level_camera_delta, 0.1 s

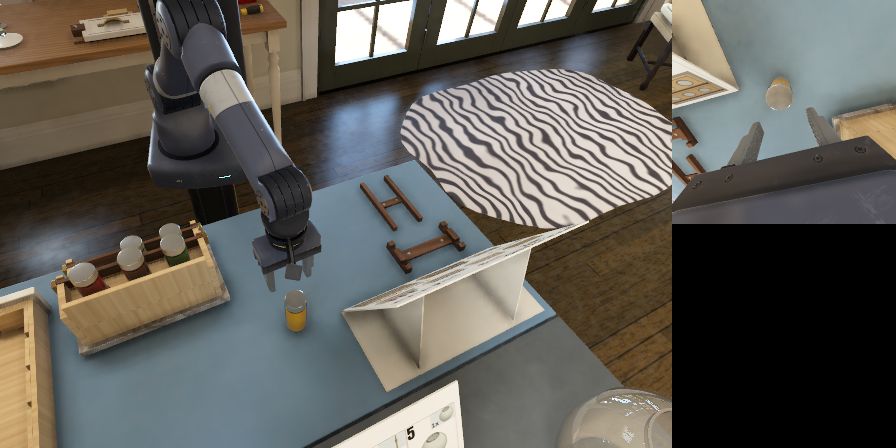R -55 674 448, 0 100 0, -88 0 -48, 64. Base. Camera 820, 4 75 66, 100 -5 0

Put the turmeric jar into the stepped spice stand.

R500501499500500500500 B500500500
